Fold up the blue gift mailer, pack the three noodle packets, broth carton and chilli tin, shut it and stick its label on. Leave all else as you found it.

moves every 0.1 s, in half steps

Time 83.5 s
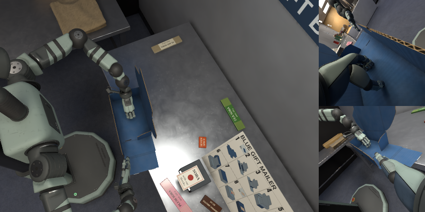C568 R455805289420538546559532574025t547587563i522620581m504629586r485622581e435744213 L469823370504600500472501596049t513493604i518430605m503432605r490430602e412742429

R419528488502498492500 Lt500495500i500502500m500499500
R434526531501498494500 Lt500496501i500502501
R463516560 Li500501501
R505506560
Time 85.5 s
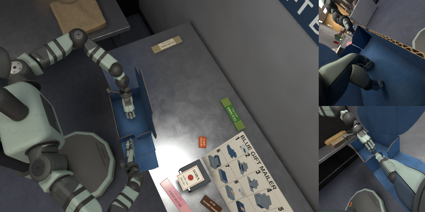C568 R462807312418541540553530579025t546587563i523620581m504629586r485622581e462731231 L469822370504600500472501596049t513492604i518430605m503431605r490430602e412742429

R511494468i499500500 Lt500493500
R503498495 Lt500495500
Lt500496500i500502500m500499500
Lt500497500
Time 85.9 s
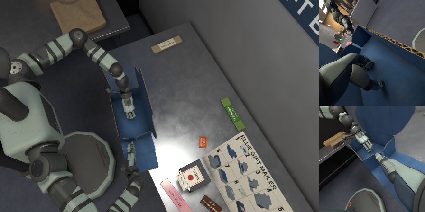C568 R463807309418541541554530578025t546587563i522620581m504629586r485622581e459731228 L469823370504600500472501596048t513492604i518430605m503432605r490430602e412742429

Li500501500
Li500501501
R483500494 Lt500498501
R449498478
R426498469501500498500
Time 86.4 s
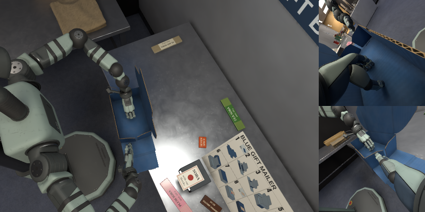C568 R458807307418541541554530578025t546587563i522620581m504629586r485622581e454732223 L469822370504600500472501596049t513492604i518430605m503431605r490430602e412742429

R421502475503498495500e391586432 Lt499498500
R428510488505498485500e389592449 Lt500496499i500501500
R442528506510500460500 Lt500494499i500502500m500501500
R455544525515502441500 Lt500494500
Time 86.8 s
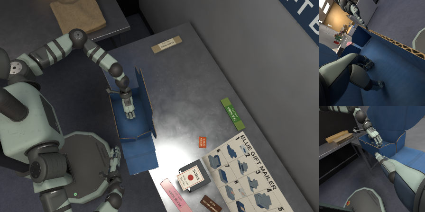C568 R442811304426551543558517579025t546587563i522620581m504629586r485622581e431750212 L469823370504600500472501596049t513492604i518430605m503431605r490430602e412742429

R467550537519504433500e430548493 Lt500495500
R472554540519504432500e424562501 Lt500497501i500502501m500499501
R479554543520504430500e417572511
R486550542519504433500e416576522
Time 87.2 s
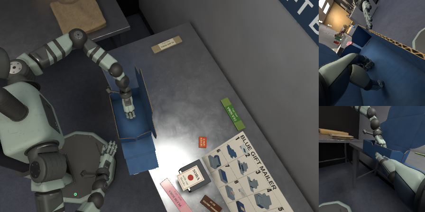C568 R438821312455572553560480577025t546587563i522620581m504629586r485622581e414762212 L469822370504600500472501596048t513492604i518430605m503431605r490430602e413742429

R497542543515504445500 Lt500498500i500501500
R507532541509502462500 L493522505
R518520537505500480500 L493520505
R524512529 L493516505
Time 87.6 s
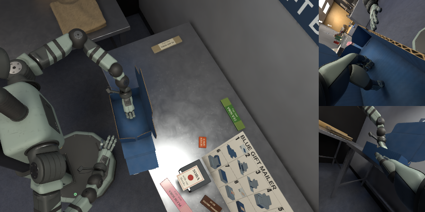C568 R439831322485578561550453573025t546587563i522620581m504629586r485622581e406776219 L469822370504600500472501596048t513492604i518430605m503431605r490430602e412742429

R528504511500494500500 L495516506501494503500
R526500497499490502500 L496516505501490503500
R528500493498488499500r498500501 L497516505502488501500i500501500
R528500491498488499500 L497516505502488501500
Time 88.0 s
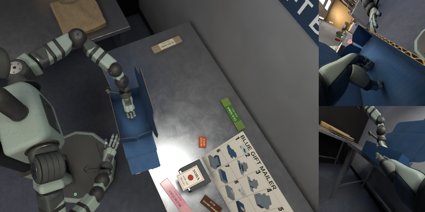C568 R445831322481578560544453576025t546587563i522620581m504629586r489620583e412777220 L469822370504600501466501594048t511492604i518431605m503431605r490430602e412742430

R528500491500488500500r496502498e526502506 L496516505501488503500
R528502491499490502500r496501498e523506509 L496516505501488503500
R528500493499490502500r495502498e528504507 L496516505501486503500
R526500492499490502500r494502498 L494516504501488503500
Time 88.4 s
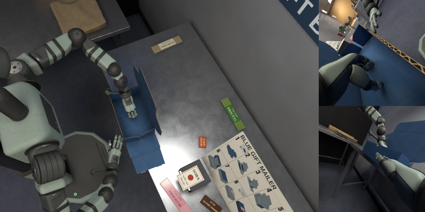C568 R450831321476578558537452580025t546587563i522620581m504629586r490620584e418778221 L470823371504600501458501591048t510492604i518431605m503431605r490430602e411743431

Rr494503496
R507498499r493504494
Rr492503495
hold
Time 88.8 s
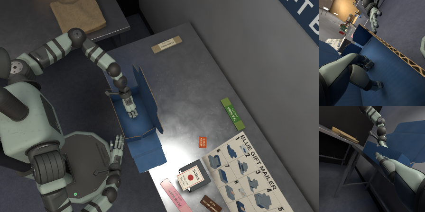C568 R452831320474578557535452581025t546587563i522620581m504629586r490620585e421778222 L470823371504600501455501590048t509492604i517430605m503430605r490430602e410743431

R503498490r491504494
R496498467r491504493 L490518502
R490496447r490504493 L490520502
R483494439r496501497
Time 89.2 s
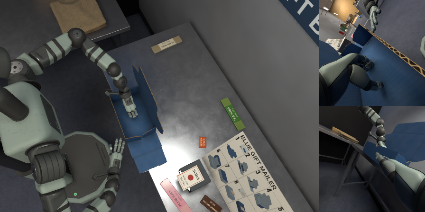C568 R451831314474578557535453581025t546587563i522620581m504629586r481621582e419773218 L471823371504600501455501590048t509492604i517431605m503431605r490430602e410743431

R484496446r503500499
R491498472r505500500
hold
Rr502500500
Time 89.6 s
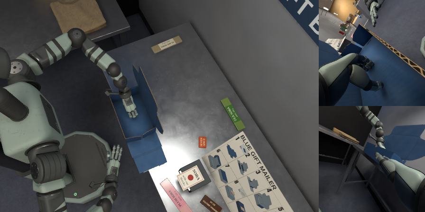C568 R449830307474578557535453581025t546587563i522620581m504629586r484619585e418766214 L471823371504600501455501590048t509492604i517431605m503431605r490430602e410743431

Rr501503497
R498500499
hold
Rr500500499
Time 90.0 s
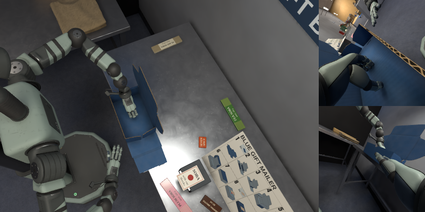C568 R449830306474578557536453581025t546587563i522620581m504629586r485621583e418766214 L471823371504600501455501590048t509492604i517431605m503431605r490430602e410743431

R502502496498502499500r500500499
R505504489496504498500
R508506484495504497500r500499500
R509510476493506497500r500502497
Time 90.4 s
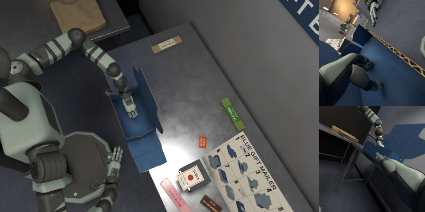C568 R450831304476580556537454581025t546587563i522620581m504629586r485619586e417765214 L471823371504600501455501590048t509492604i517431605m503431605r490430602e410743431

R513514468491508496500e500478491
R515514463489510495500e503472490
R518514458487510494500e505468489
R521516452486510493500e507468490
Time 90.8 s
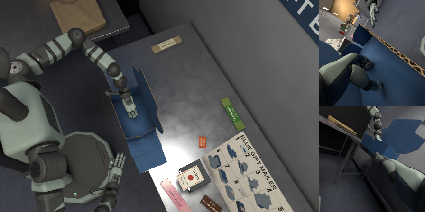C568 R454834295483585551541459582025t546587563i522620581m504629586r486619586e418759211 L471823371504600501455501590048t509492604i517431605m503431605r490430602e410743431

R522516449485510490500e509466491
R523514447485510489500e513460491
R525512448484510488500e519460493
R526508450484508488500e524460496
